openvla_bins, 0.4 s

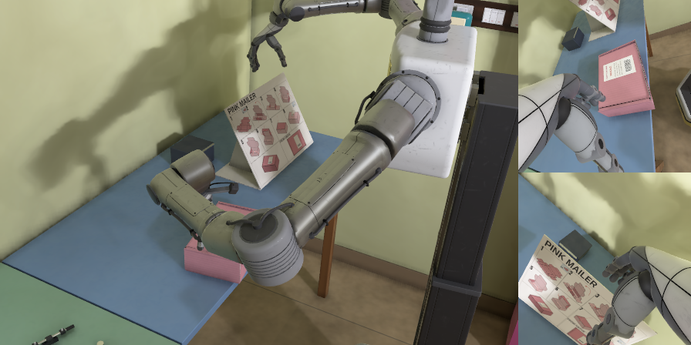R 33 -364 1961, 22 89 40, -90 3 44, 90, tips 10 -2 134, 25 104 136, 6 104 135, -12 105 131. L -135 149 1412, -2 93 36, 8 36 -93, 104, tips 9 10 133, 25 -112 135, 7 -113 135, -11 -113 131. Base. Camera 1051, 3 -86 -51

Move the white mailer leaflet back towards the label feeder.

167 154 91 134 106 137 255 127 124 127 128 132 127 128 132 128 128 132 128 128 128 128 128 128 128 255 128 128 128 128 128 128 128 128 128 128 128 128 128 128 128
